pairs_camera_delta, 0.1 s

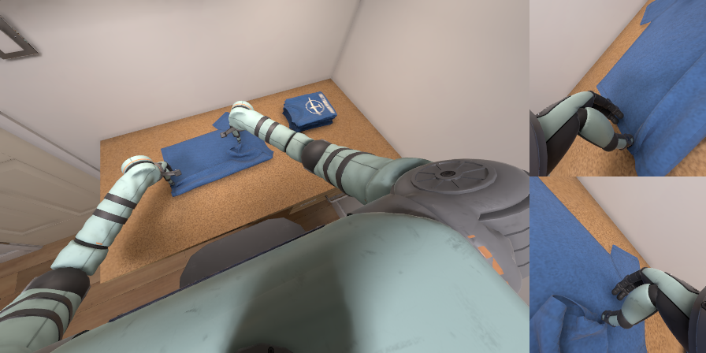R -121 -171 777, 4 55 83, -42 -75 51, 30, tips 13 18 104, 18 61 105, 3 61 105. L -362 7 686, 3 55 83, 41 75 -51, 30, tips 12 -18 105, 18 -61 105, 3 -61 105. Base. Camera 1451, 2 -45 -89

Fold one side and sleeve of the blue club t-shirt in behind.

R: position x=-4 y=-10 z=-1 rotation rx=+2.5 ry=-0.8 rz=+0.5 thumb thumb_x=+0 thumb_y=+0 thumb_z=+0 index index_x=+0 index_y=-1 index_z=+0 middle middle_x=+0 middle_y=+0 middle_z=+0 | L: position x=-4 y=-9 z=-1 rotation rx=+2.5 ry=-0.8 rz=+0.5 grip=+1 thumb thumb_x=+0 thumb_y=+0 thumb_z=+0 index index_x=+0 index_y=+0 index_z=+0 middle middle_x=+0 middle_y=+0 middle_z=+0 | base forward=+0 left=+0 turn_left=+0.0
